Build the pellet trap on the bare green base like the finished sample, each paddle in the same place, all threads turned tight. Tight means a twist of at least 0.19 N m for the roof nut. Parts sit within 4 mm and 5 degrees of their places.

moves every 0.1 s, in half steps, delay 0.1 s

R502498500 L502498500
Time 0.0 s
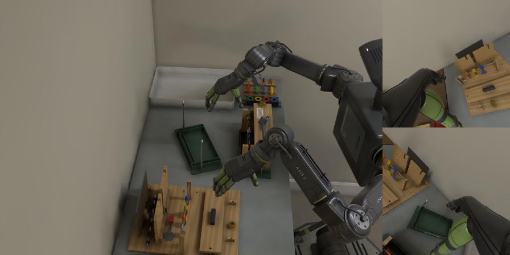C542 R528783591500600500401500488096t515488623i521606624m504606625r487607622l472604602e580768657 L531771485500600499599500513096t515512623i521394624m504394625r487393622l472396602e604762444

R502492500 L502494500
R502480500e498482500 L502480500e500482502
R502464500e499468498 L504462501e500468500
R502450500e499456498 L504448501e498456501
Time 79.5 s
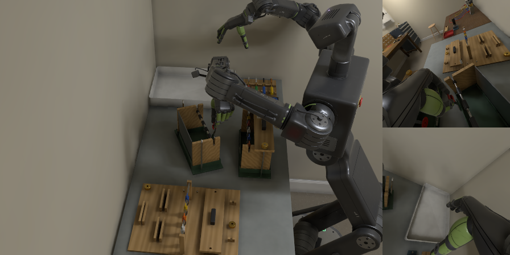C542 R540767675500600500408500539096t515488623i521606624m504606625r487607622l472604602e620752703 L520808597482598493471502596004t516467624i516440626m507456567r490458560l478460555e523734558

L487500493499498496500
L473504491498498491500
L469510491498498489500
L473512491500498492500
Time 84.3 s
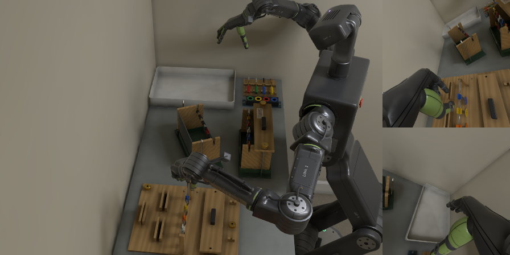C542 R540767675500600500408500539096t515488623i521606624m504606625r487607622l472604602e620752703 L497799509502600502546501411011t516472624i515435626m506456574r490460566l479461559e568760449

L487532433498422501500
L490534432496422501500
L490528438496428501500e532514497
L492524449498440501500
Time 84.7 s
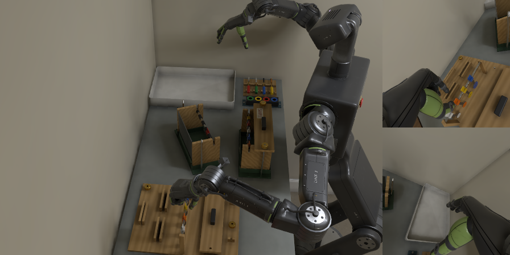C542 R540767675500600500408500539096t515488623i521606624m504606625r487607622l472604602e620752703 L494807494501600501587500451011t516472624i515435626m506456574r490460566l479461559e581765447

L493518461498454501500
L496512472498468501500
L498506483498480501500
L500504492498490500500
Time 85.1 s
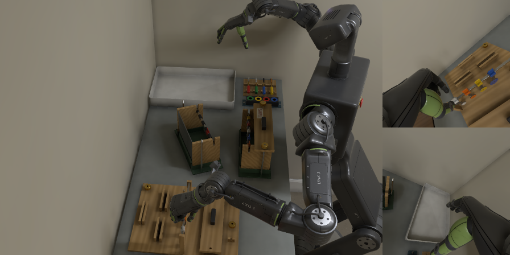C542 R540767675500600500408500539096t515488623i521606624m504606625r487607622l472604602e620752703 L492811485500600500599500485011t516472624i515435626m506456574r490460566l479461559e584767447

L501500496500494500500
L502498499500498500500
hold
hold
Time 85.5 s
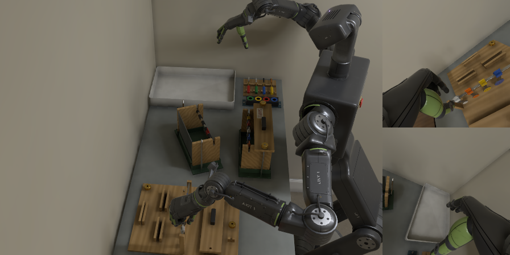C542 R540767675500600500408500539096t515488623i521606624m504606625r487607622l472604602e620752703 L492812483500600499599500490011t516472624i515435626m506456574r490460566l479461559e584767447

hold
hold
hold
L503498505
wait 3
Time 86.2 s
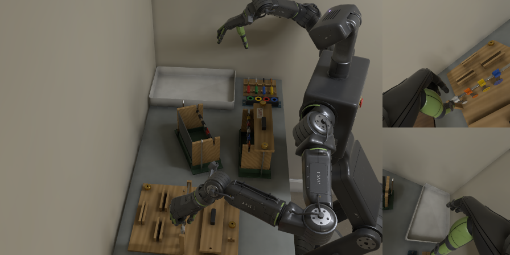C542 R540767675500600500408500539096t515488623i521606624m504606625r487607622l472604602e620752703 L492812484500600499599500490011t516472624i515435626m506456574r490460566l479461559e584767447

L501508502t500498499i500503499
L500518502t500495499i501505499m500500498r500500498l500500499
L500526502t499498500i500502500m500501500r500499500l501500500e498506501
L500528502t500497499i500503499m500500499r500500498l500500499
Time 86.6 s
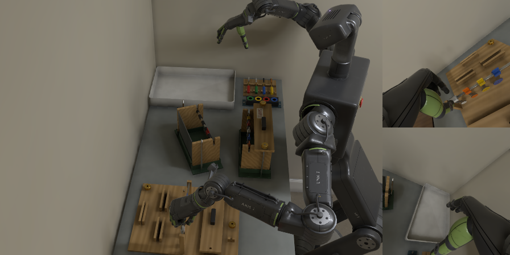C542 R540767675500600500408500539096t515488623i521606624m504606625r487607622l472604602e620752703 L492815484500600499599500490007t516469624i516438625m507456573r490460565l478461559e584766447

L500520502t500497499i500503499m500500497r500500497l500500498
L501512502t500501500i500501500m500500501r500500501l500500501
Lt500498500i500503500m499500500r500499500l501500500
Lt500498500m500500498r500499498l500500498
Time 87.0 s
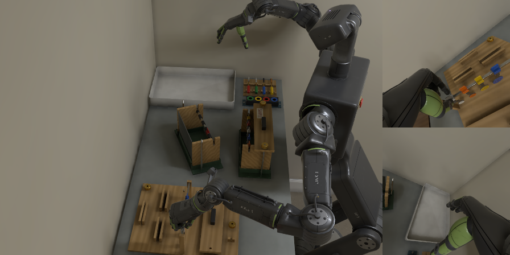C542 R540767675500600500408500539096t515488623i521606624m504606625r487607622l472604602e620752703 L491819485500600499599500490004t515467623i516440625m507457572r490460564l479461558e583767447

Lm500500497r500500497l500500497
Lt500501501i500499501m500500502r500501502l500500502
Lt499499501i500501501m500500504
Li500502501
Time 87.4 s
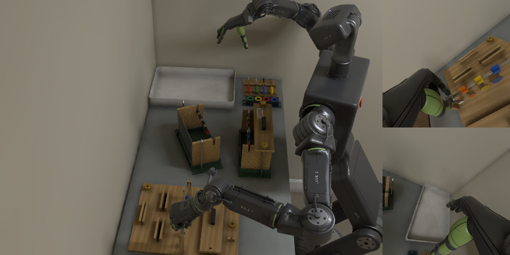C542 R540767675500600500408500539096t515488623i521606624m504606625r487607622l472604602e620752703 L491819485500600499599500490002t515466624i516442625m506457572r490460564l479461558e583767447

Lt499496500i500504500l500500501
Lt500496500i500505500
Lt500496500i500505500
Lt500496500
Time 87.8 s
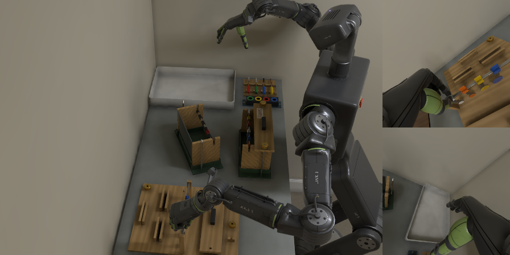C542 R540767675500600500408500539096t515488623i521606624m504606625r487607622l472604602e620752703 L491819485500600499599500490000t515462624i516446626m506456574r490460566l479461560e583767447

L504496501t500498500i500501499
L504484499t501497499i501506498m500500499r500500499l500500499
L508470500m500500497r500500498l500500498
L521454499t501495498i501504499r500500497l501500497
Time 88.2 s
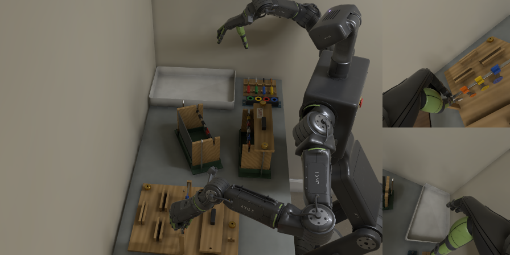C542 R540767675500600500408500539096t515488623i521606624m504606625r487607622l472604602e620752703 L492817484500600499599500490000t515463625i517449625m506456574r490460565l478461559e583767447

L532440497i500501499m500500497r500500497
L525418500m500500497l501499498e510506500
L509402504r500499498l500499498e487502501
L497398520500498500500e463486501
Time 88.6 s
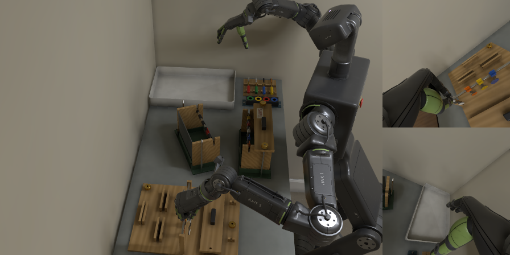C542 R540767675500600500408500539096t515488623i521606624m504606625r487607622l472604602e620752703 L496803484499600499599501490000t515463624i517450625m506456569r490460562l479460556e587768447

L493408539500496500500e450476502
L489436569500494500500e435466507
L486462591500492500500
L484484601499492498500
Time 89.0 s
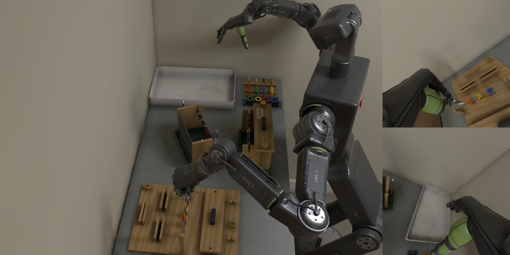C542 R540767675500600500408500539096t515488623i521606624m504606625r487607622l472604602e620752703 L494787495499600499600501493000t515463624i517450625m506456569r490459561l479460555e577763448

L483492605500492500500
L485496605500490500500
L485496605500490500500
L485496605502490500500
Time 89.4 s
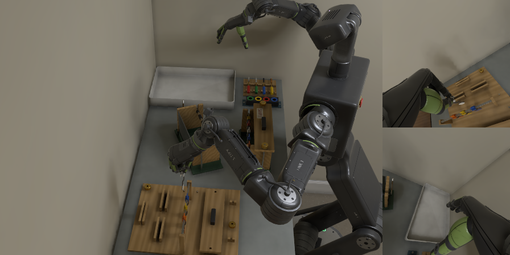C542 R539767675500600500408500539096t515488623i521606624m504606625r487607622l472604602e620752703 L490786517500600499600500500000t515463624i517450625m506456569r490459561l479460555e558752453

L485494605502492500500e414446566
L487494604502492500500
L492494603500490502500
L504496604500490502500
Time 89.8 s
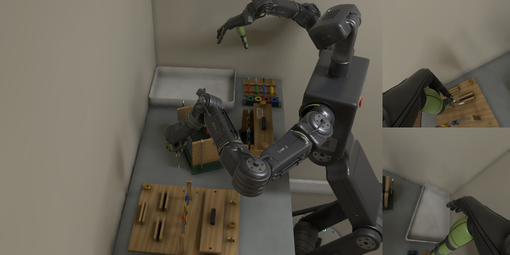C542 R540767675500600500408500539096t515488623i521606624m504606625r487607622l472604602e620752703 L486785540500600499600500507000t515463624i517450625m506456569r490459561l479460555e539741467

L516494603502490500500e441462593
L534494599502490500500e451464593
L547494594500490500500e457470594
L555496589500490500500e464474598
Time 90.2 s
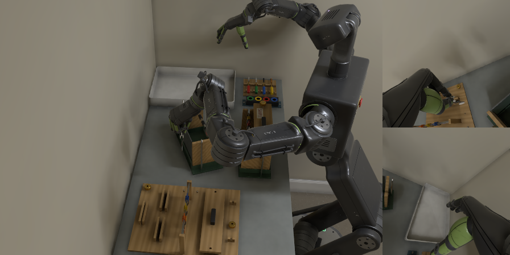C542 R540767675500600500408500539096t515488623i521606624m504606625r487607622l472604602e620752703 L490785562500600499599500514000t515463624i517450625m506456569r490459561l479460555e526733487

L556496590502490500500e471476602
L556496590500492500500e477480605
L557496588500492498500e484482609
L557498588500490498500e492486611
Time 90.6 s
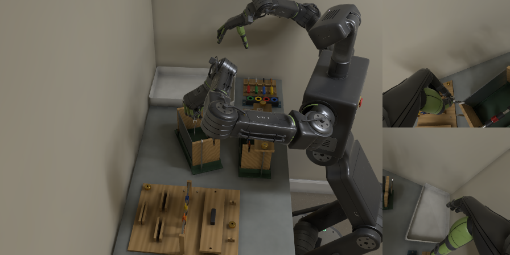C542 R540767675500600500408500539096t515488623i521606624m504606625r487607622l472604602e620752703 L501784582500600499598500521000t515463624i517450625m506456569r490459561l479460555e519727509

L557500588502490500500e504478612
L554510583502492500500e515476609
L550526576502492500500e515494600
L535558552500494498500e504526577
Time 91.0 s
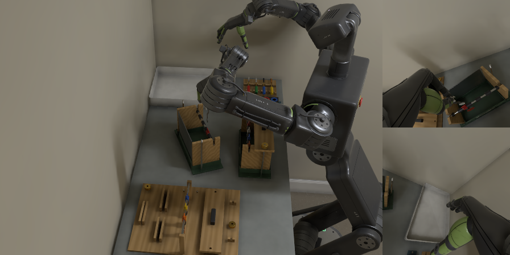C542 R540767676500600500408500539096t515488623i521606624m504606625r487607622l472604602e620752703 L513786601500600500596500528000t515463624i517450625m506456569r490459561l479460555e519723532

L520584528e496546552
L506588508e492548531
L500576498502500500500
L501550496
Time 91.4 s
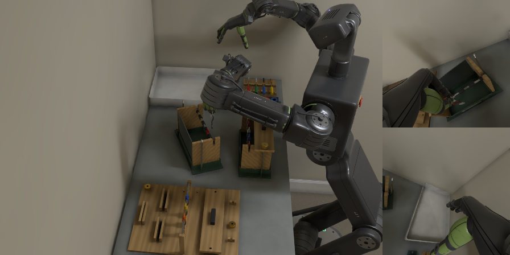C542 R540767675500600500408500539096t515488623i521606624m504606625r487607622l472604602e620752703 L516803607501600500595500530000t515463624i517450625m506456569r490459561l479460555e519730545

L503526497
L502508499
hold
hold
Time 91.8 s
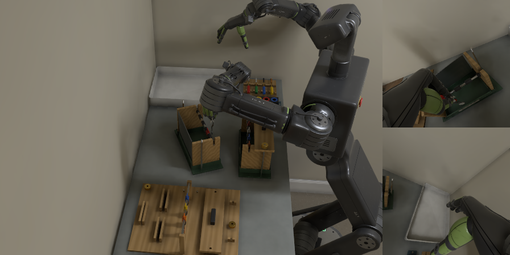C542 R540767675500600500408500539096t515488623i521606624m504606625r487607622l472604602e620752703 L517809607500600500595500530000t515463624i517450625m506456569r490459561l479460555e518734546

hold
hold
L501498496
L499498494
L499498494
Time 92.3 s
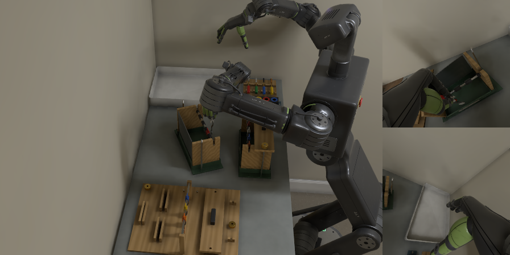C542 R540767675500600500408500539096t515488623i521606624m504606625r487607622l472604602e620752703 L517809607500600500595500530000t515463624i517450625m506456569r490459561l479460555e518735546

hold
hold
L489502493500492500500
L478506490500484502500
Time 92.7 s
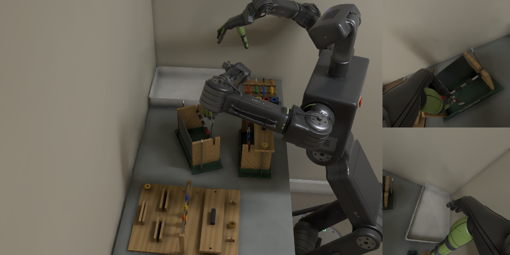C542 R540767675500600500408500539096t515488623i521606624m504606625r487607622l472604602e620752703 L516809606500600500595500530000t515463624i517450625m506456569r490459561l479460555e518735546

L470510489500482502500
L472512489500482500500
L482514491
L495516497
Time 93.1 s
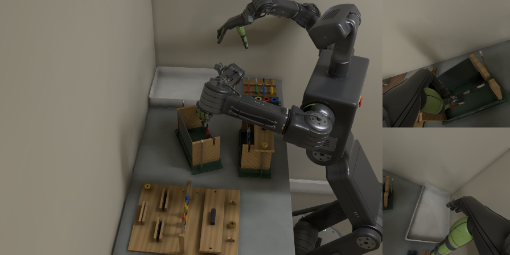C542 R540767675500600500408500539096t515488623i521606624m504606625r487607622l472604602e620752703 L510811605500600500591500542000t515463624i517450625m506456569r490459561l479460555e518737546

L502516499501500502500
L502512499
L501506496
hold
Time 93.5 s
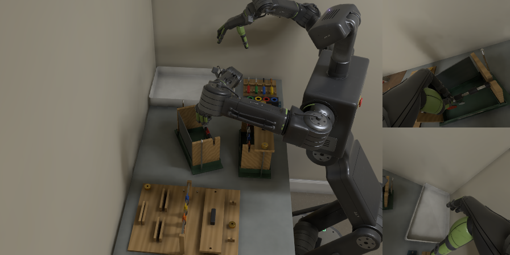C542 R540767675500600500408500539096t515488623i521606624m504606625r487607622l472604602e620752703 L510815605499600500590501543000t515463624i517450625m506456569r490459561l479460555e517739546

hold
hold
Lt501497499
Lt500499500i500499500
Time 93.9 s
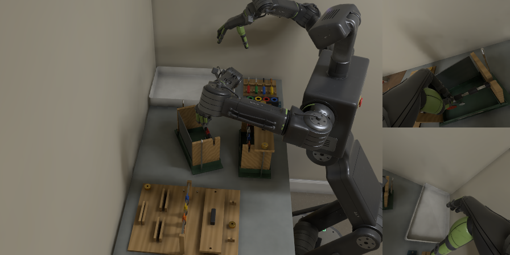C542 R540767675500600500408500539096t515488623i521606624m504606625r487607622l472604602e620752703 L510815604499600500590501543000t515463624i517450625m506456569r490459561l479460555e517739546

Lt500502500i500498501
Lt500504500i499495502
Lt500509499i498486501m500500501r500500501l500500501
Li498487500m500500503r500500502l500500502
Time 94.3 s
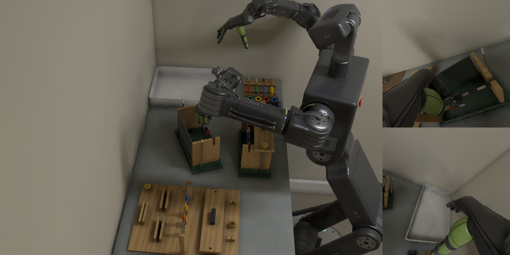C542 R540767675500600500408500539096t515488623i521606624m504606625r487607622l472604602e620752703 L510815604499600500590501543000t515466625i517447626m506456569r490459561l479460555e517739546

Lt500502500i499492500m500500504
L502498499t500497500m500500502r500500502l500500502
L502488499i500501500m500500502r500500502
L501470496t500497500m500500502
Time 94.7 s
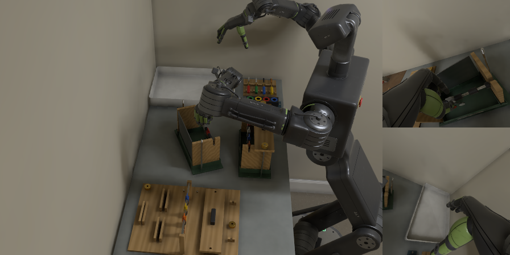C542 R540767675500600500408500539096t515488623i521606624m504606625r487607622l472604602e620752703 L510815604499600500590501543008t515470624i515437626m506456572r490459564l478460557e517739546

L496458474500502500500r500500502l500501501e498470473
L492458438500508500500e493462435
L487460410500512500500e492466405
L485462400500514500500l501500501e496472388
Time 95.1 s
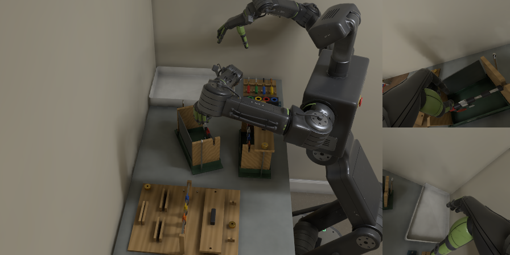C542 R540767676500600500408500539096t515488623i521606624m504606625r487607622l472604602e620752703 L509807596499600500592501539006t515468624i515438626m507456574r490460566l478461559e517734539

L484464397500514500500l501500501e504478382
L484468395500514498500e514484376
L484474395498514500500e521494371
L485484393498514500500e531506372
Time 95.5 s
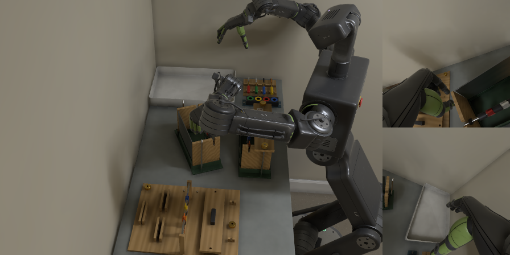C542 R540767675500600500408500539096t515488623i521606624m504606625r487607622l472604602e620752703 L505800574500600501596500529006t515468624i515438626m507456574r490460566l479461560e518729513

L485492391500514500500e544518369
L483498391500514500500e556526370
L483502391500516500500
L485502391500516500500
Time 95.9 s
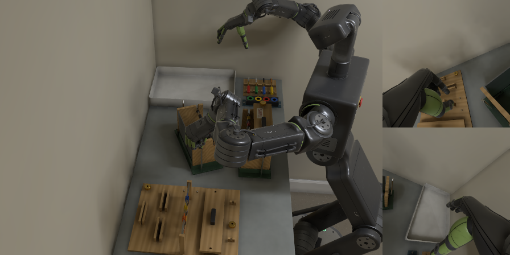C542 R540767675500600500408500539096t515488623i521606624m504606625r487607622l472604602e620752703 L502799551500600500598500519006t515468624i515438626m507456574r490460566l479461560e527732484

L485504391500514500500
L483510393498514500500
L484516395498514500500
L484524395498514501500
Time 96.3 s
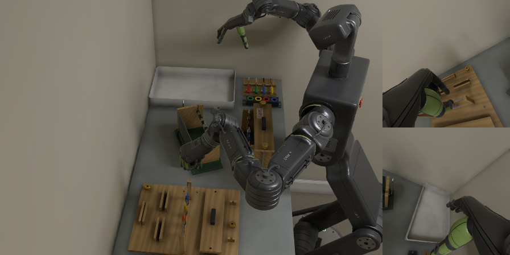C542 R540767675500600500408500539096t515488623i521606624m504606625r487607622l472604602e620752703 L498801528500600500600500507006t515468624i515438626m507456574r490460566l479461560e547746460

L484530397500514502500
L485534400500514500500e594564467
L488532406498514500500
L489530419498512501500
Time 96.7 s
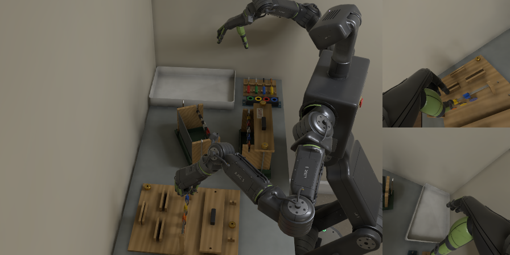C542 R540767675500600500408500539096t515488623i521606624m504606625r487607622l472604602e620752703 L495807507500600501600500497006t515468624i515438626m507456574r490460566l479461560e569761449

L493522437498510501500
L495512462
L498504481500502500500
hold
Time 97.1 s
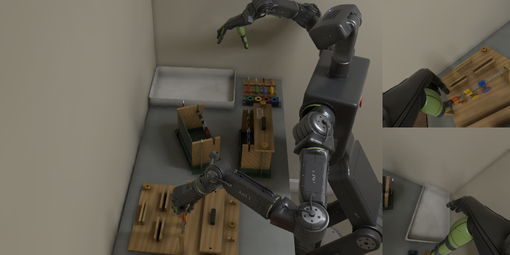C542 R540767675500600500408500539096t515488623i521606624m504606625r487607622l472604602e620752703 L493812495499600499600500491006t515468624i515438626m507456574r490460566l479461560e579766448

hold
hold
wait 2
L503498505
hold
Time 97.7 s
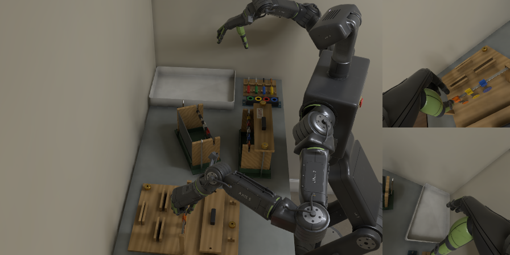C542 R540767675500600500408500539096t515488623i521606624m504606625r487607622l472604602e620752703 L493812494500600500600500491006t515468624i515438626m507456574r490460566l479461560e579766447

hold
hold
L502508500500502502500
L501518502
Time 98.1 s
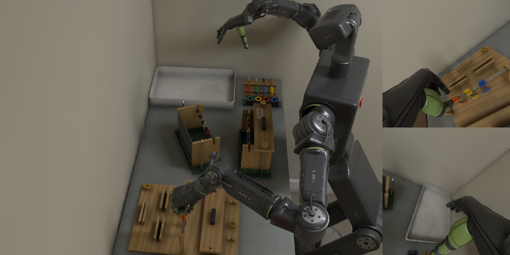C542 R540767675500600500408500539096t515488623i521606624m504606625r487607622l472604602e620752703 L493812495500600500600500491006t515468624i515438626m507456574r490460566l479461560e579766448

L501526502e500508502
L501526502500502500500e498504501
L501520502e498496500
L502512500e498494500
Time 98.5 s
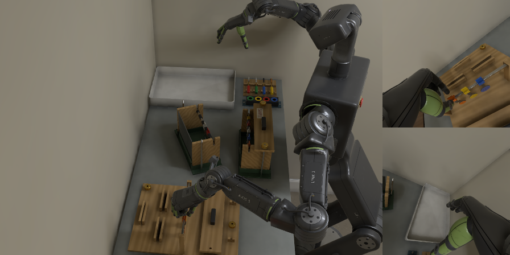C542 R540767675500600500408500539096t515488623i521606624m504606625r487607622l472604602e620752703 L492817495499600500599501490006t515468624i515438626m507456574r490460566l479461560e579766448

L502504500e498494500
hold
hold
hold
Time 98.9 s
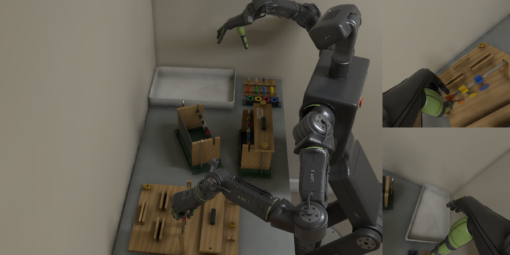C542 R540767675500600500408500539096t515488623i521606624m504606625r487607622l472604602e620752703 L493820495499600499599501489006t515468624i515438626m507456574r490460566l479461560e579765447

Lt500495500i501506500
hold
Lt500495500i501507500
Lt500495500i501507499
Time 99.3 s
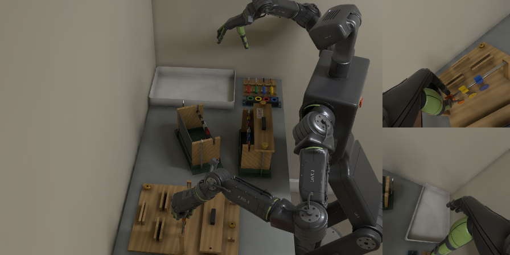C542 R540767675500600500408500539096t515488623i521606624m504606625r487607622l472604602e620752703 L493819495499600499599501489000t515464624i516443626m507456574r490460566l479461560e579765447

Lt500496500
Lt500495500
Lt500497499i500504499
Lt501496498i501505498m500500497r500500498l500500498
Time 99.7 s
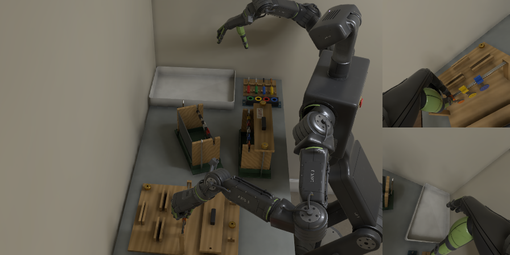C542 R540767675500600500408500539096t515488623i521606624m504606625r487607622l472604602e620752703 L492819495499600499599501489000t515461625i517446626m507456574r490460566l479461560e578765447

L502496500t501495498i501508498r500500497
L504484499i501507498m500500497l500500497
L508468500m500500497r500500497
L523454506
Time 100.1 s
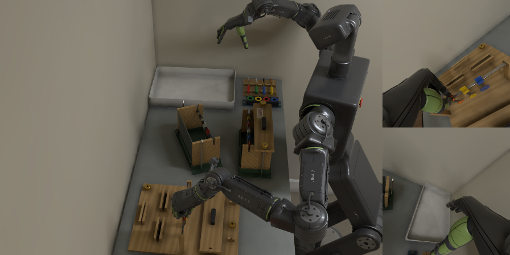C542 R539767675500600500408500539096t515488623i521606624m504606625r487607622l472604602e620752703 L493817495499600499599501489000t515462625i517448626m507456571r491460563l479461557e579765447

L538442513500498500500i501504499m500500498r499499498l500499498
L535424527498496500500e502506499
L526410539498496500500e475494502
L517402547500496500500e455482506
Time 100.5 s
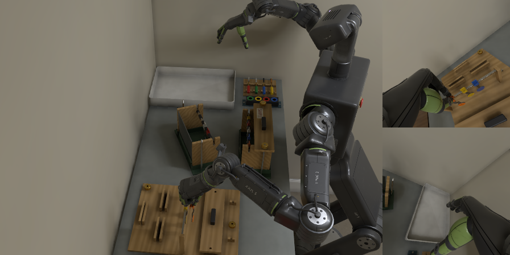C542 R540767675500600500408500539096t515488623i521606624m504606625r487607622l472604602e620752703 L499804499499600499600501491000t515462625i517449626m507456569r490459561l478460555e581766447

L518406554500496500500e444472509
L519416564500494500500
L525432576500492498500
L525454591500492498500
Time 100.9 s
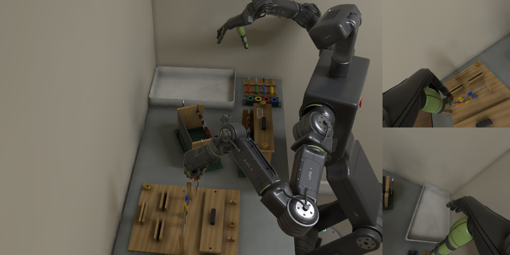C542 R540767675500600500408500539096t515488623i521606624m504606625r487607622l472604602e620752703 L502785512499600499600501495000t515462625i517449626m507456569r490459561l478459555e570761449

L527474599500492500500
L526488603500492500500
L528494606500490500500
L528494606500490498500e407420587
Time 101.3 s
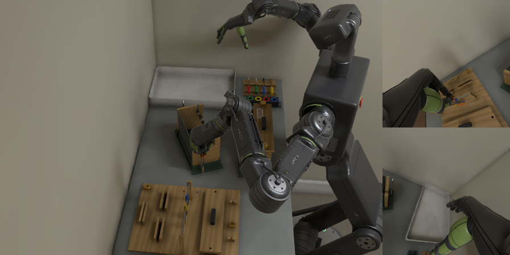C542 R540767675500600500408500539096t515488623i521606624m504606625r487607622l472604602e620752703 L507780533499600499600501501000t515462625i517449626m507456569r490459561l478459555e551746457

L526494603502490499500e418420602
L524494605502490500500e426428612
L522496606502490500500e433440624
L513496606502490500500e445454627
